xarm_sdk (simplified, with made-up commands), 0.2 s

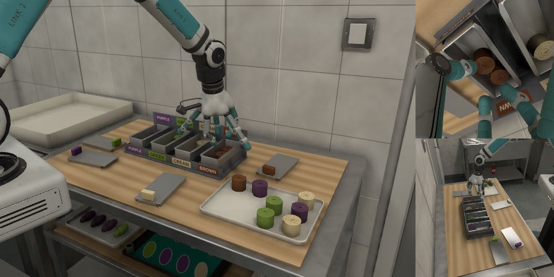R 645 -11 112, 19 4 -98, 96 21 19, 42, tips 0 -29 146, 112 -36 130, 17 24 147, -17 23 147, -112 -36 130. Base. Camera -31 -641 492, 65 65 -39, 70 -71 -2
arm.set_servo_cartesian([645.3, -11.4, 111.9, 168.9, 0.0, 102.3])
arm.set_gripper_position(226)
arm.move_thumb(0.0, -29.1, 146.3)
arm.move_index(111.8, -36.4, 130.1)
arm.move_middle(16.9, 23.5, 146.6)
arm.move_ring(-17.0, 23.4, 146.5)
arm.move_little(-112.3, -36.4, 129.8)
base.move(0.0, 0.0, 0.0)

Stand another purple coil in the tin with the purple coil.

arm.set_servo_cartesian([644.8, -11.7, 111.8, 169.0, 0.0, 102.3])
arm.set_gripper_position(232)
arm.move_thumb(0.0, -30.2, 146.3)
arm.move_index(112.6, -36.9, 129.4)
arm.move_middle(17.4, 24.6, 146.5)
arm.move_ring(-17.4, 24.4, 146.5)
arm.move_little(-113.2, -36.6, 128.8)
base.move(0.0, 0.1, 0.0)
